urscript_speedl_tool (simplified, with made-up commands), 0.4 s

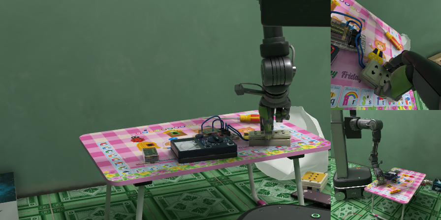R 248 439 1385, 0 100 0, 13 0 99, 46, tips 16 18 113, 26 80 114, 7 80 114, -12 48 55, -26 45 51. Camera 766, -1 26 97, 100 5 0

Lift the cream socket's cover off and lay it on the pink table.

speedl(in_tool([-0.001, -0.002, -0.029, 0.00, 0.00, 0.00]), a=5)
rq_move(162)
set_thumb([0.000, -0.005, 0.000])
set_index([-0.002, 0.003, 0.000])
set_middle([0.000, 0.000, 0.000])
set_ring([0.000, 0.000, 0.000])
set_little([0.000, 0.000, 0.000])
